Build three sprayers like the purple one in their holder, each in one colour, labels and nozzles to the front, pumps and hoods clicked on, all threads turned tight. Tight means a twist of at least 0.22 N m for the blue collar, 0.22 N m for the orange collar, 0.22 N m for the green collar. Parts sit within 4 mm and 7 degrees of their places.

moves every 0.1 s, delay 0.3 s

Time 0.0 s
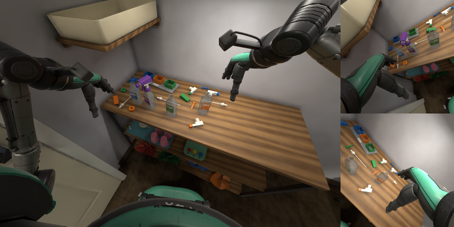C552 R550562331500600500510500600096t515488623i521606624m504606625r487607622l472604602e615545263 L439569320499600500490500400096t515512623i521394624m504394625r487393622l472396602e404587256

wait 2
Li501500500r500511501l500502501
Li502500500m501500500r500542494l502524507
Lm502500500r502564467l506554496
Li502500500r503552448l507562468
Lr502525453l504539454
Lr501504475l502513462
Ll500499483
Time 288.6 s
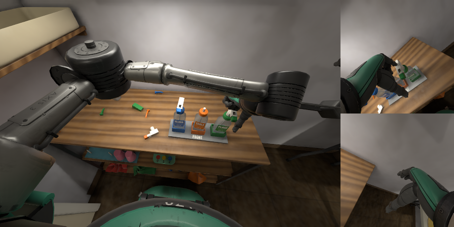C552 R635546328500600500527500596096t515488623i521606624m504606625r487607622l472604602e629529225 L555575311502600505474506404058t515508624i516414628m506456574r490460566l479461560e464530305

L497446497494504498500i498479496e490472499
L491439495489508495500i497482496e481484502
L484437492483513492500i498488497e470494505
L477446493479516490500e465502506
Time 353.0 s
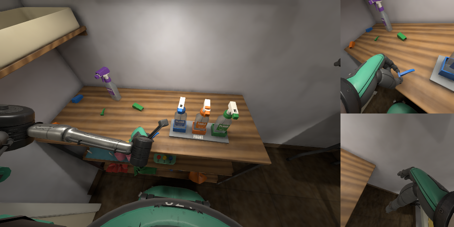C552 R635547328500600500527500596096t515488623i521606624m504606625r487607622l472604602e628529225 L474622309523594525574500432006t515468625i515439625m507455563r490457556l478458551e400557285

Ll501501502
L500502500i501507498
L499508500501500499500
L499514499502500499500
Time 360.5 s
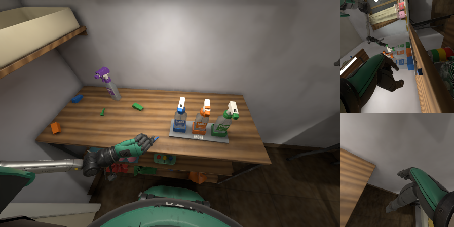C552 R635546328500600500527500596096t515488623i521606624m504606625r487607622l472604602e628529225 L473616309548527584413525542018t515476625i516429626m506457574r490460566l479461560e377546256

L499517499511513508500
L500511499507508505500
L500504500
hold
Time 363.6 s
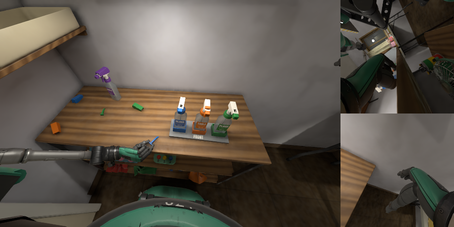C552 R635547328500600500527500596096t515488623i521606624m504606625r487607622l472604602e628529225 L473630308565519574425499566007t515470625i516439627m506457574r490460566l479461560e381551264

Lt501485495i502514495m500500497r500500497l501499498
Lt501485496m500500497l501499498
Lt501486496m500500497r500500497l501499498
Lm500500497r500500497l500500498
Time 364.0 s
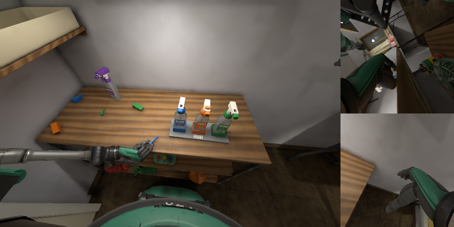C552 R635547328500600500527500596096t515488623i521606624m504606625r487607622l472604602e628529225 L473630308565519574425499566006t515469624i516440625m506456571r490460563l479460557e381551264

L500497499
L500486500499500499500t502486496m500500497r500499497l500500498
L500473501499499498500
L502461503497496494500i502514496m500500497l500499498
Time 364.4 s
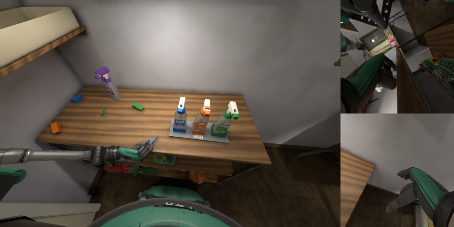C552 R635547328500600500527500596096t515488623i521606624m504606625r487607622l472604602e628529225 L473630308565519574425499566006t515469624i516440625m506456568r490460559l479460554e381551264

L504454506495492490500
L506459510494489487500m500499498r500499499
L508467514493487485500
L514467522489482479500
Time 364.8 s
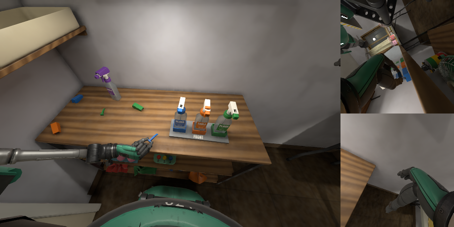C552 R635546328500600500527500596096t515488623i521606624m504606625r487607622l472604602e628529225 L474618309563518575423505564006t515469624i516440626m506456565r490459557l478459552e377545258

L521460530486476475500r499498499
L527456536485473475500
L531455539484472477500
L533456538485473482500
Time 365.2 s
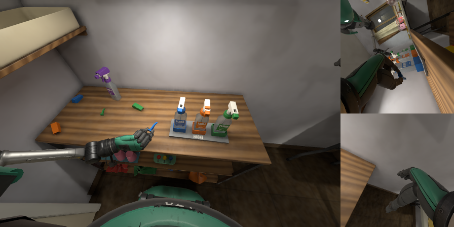C552 R635546328500600500527500596096t515488623i521606624m504606625r487607622l472604602e629529225 L478603317550514586416533543006t515469624i515440626m506455563r490458556l478459551e378546259

L534457535485475488500
L534457530485478495500
L534456525485483503500e534505544
L534457520485486508500e539494549
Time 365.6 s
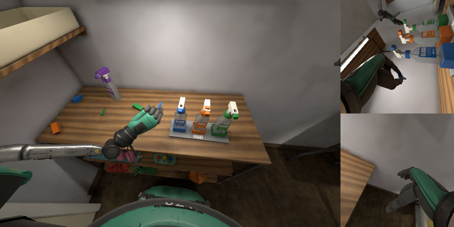C552 R635546328500600500527500596096t515488623i521606624m504606625r487607622l472604602e628529225 L488585333520524595422563501006t515469624i515440626m506455563r490457556l478459551e385554268

L531460515485491513500
L527464509484495516500
L524466503482500519500
L522468498478504522500
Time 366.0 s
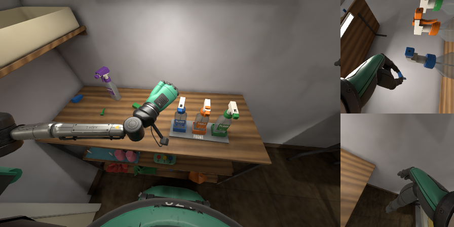C552 R635546328500600500527500596096t515488623i521606624m504606625r487607622l472604602e628529225 L501569342497544590423557469006t515469624i515440626m506455563r490457556l478459551e400554286

L519471493474508524500
L517475488470511525500
L514480484466514524500
L512486480462516522500
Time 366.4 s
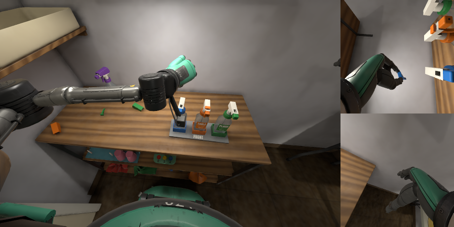C552 R635547328500600500527500596096t515488623i521606624m504606625r487607622l472604602e628529225 L508558343484561577413528459006t515469624i515440626m506455563r490457556l478459551e410544297

L508494478459516518500
L505503477458515515500
L502510480461512512500
L501515485469508508500
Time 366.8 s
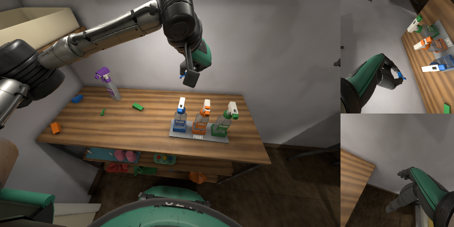C552 R635547328500600500527500596096t515488623i521606624m504606625r487607622l472604602e628529225 L514550335469585543405476479006t515469624i515440626m506455563r490457556l478459551e429528306

L500518490476505505500
L499523493479502505500
L499521495485501504500
L500512498492500502500
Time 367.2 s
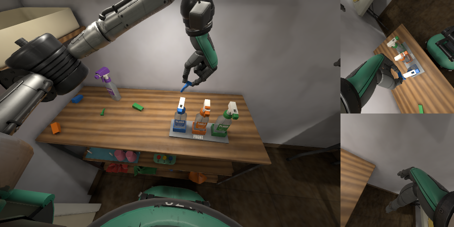C552 R635547328500600500527500596096t515488623i521606624m504606625r487607622l472604602e628529225 L515555326459591504409459511006t515469624i515440626m506455563r490457556l478459551e440531307

Le499498500
hold
hold
hold
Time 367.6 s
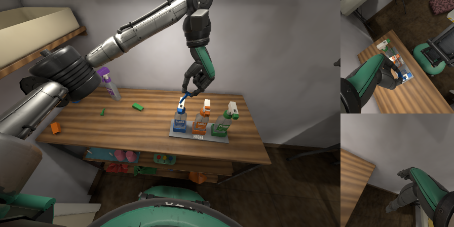C552 R635547328500600500527500596096t515488623i521606624m504606625r487607622l472604602e628529225 L515561324455589488411458520006t515469624i515440626m506455563r490457556l478459551e442534307

L500504501500500499500
L500507501499500498500
L499508500
L499505500
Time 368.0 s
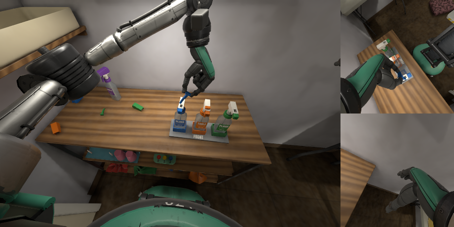C552 R635546328500600500527500596096t515488623i521606624m504606625r487607622l472604602e628529225 L515561324456589488411458520006t515469624i515440626m506455563r490457556l478459551e442534307

L500503500
hold
L502501499
L502501499500500498500
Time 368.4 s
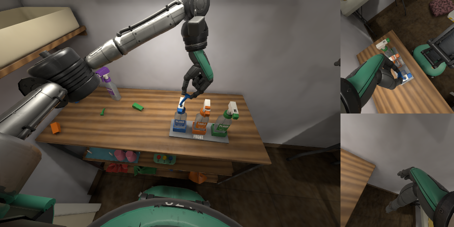C552 R635546328500600500527500596096t515488623i521606624m504606625r487607622l472604602e628529225 L515564324457589487411460520006t515469624i515440626m506455563r490457556l478459551e441535307

L498500500499500493500
L492498502497499486500
L488497503496499483500
L487498503496500481500
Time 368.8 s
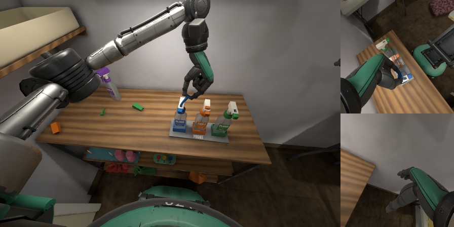C552 R635547328500600500527500596096t515488623i521606624m504606625r487607622l472604602e628529225 L515565324459590487410462520006t515469624i515440626m506455563r490457556l478459551e440537307

L486500502496500479500
L486503502495500479500
L490507501496500486500
L495511499
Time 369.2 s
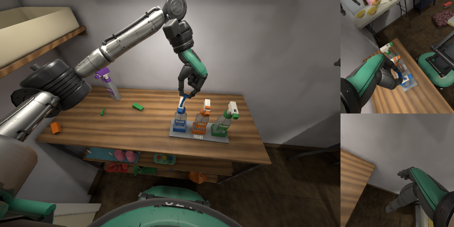C552 R635546328500600500526500596096t515488623i521606624m504606625r487607622l472604602e629529225 L512564325482597483403486521006t515469624i515440626m506455563r490457556l478459551e428545304

L499514498
L500516498
L500516499
L499515499
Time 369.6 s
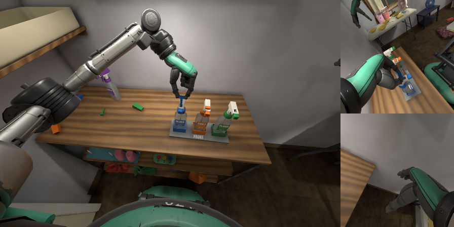C552 R635546328500600500527500596096t515488623i521606624m504606625r487607622l472604602e629529225 L509567325498598479402503521006t515469624i515440626m506455563r490457556l478459551e422551300

L499512500
L500509500
L500505500
hold
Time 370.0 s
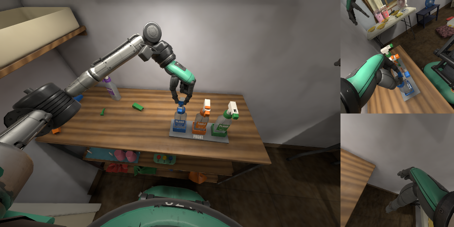C552 R635546328500600500527500596096t515488623i521606624m504606625r487607622l472604602e628529225 L509574325498598478402503521006t515469624i515440626m506455563r490457556l478459551e421553299

hold
Lt501489497i502511496
L500500500t500496499i500504499
Lt500501500i500499500
Lt500501500i500499500
